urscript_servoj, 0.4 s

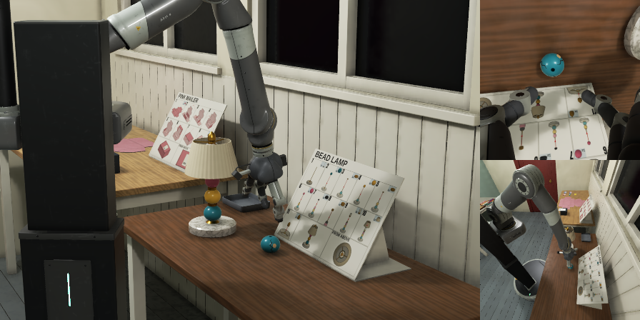R joints 73 53 5 112 40 6 -137, 285 -477 132, 19 -14 -97, 90 42 12, 70, tips 0 -48 176, 30 122 159, 0 46 178, -30 124 157. Torso joints 903. Base. Camera -1759 -474 749, 97 4 -23, 4 -100 0
servoj([1.2789, 0.9263, 0.0941, 1.9577, 0.7046, 0.1003, -2.3969])
rq_move(137)
set_thumb([0.000, -0.048, 0.176])
set_index([0.030, 0.122, 0.159])
set_middle([0.000, 0.046, 0.178])
set_ring([-0.030, 0.124, 0.157])
set_torso([0.903])
set_base([0.000, 0.000, 0.0000])

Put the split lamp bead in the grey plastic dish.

servoj([1.3736, 1.0343, 0.1781, 1.9278, 0.6866, -0.0070, -2.4006])
set_index([0.030, 0.125, 0.156])
set_base([0.000, 0.000, 0.0003])
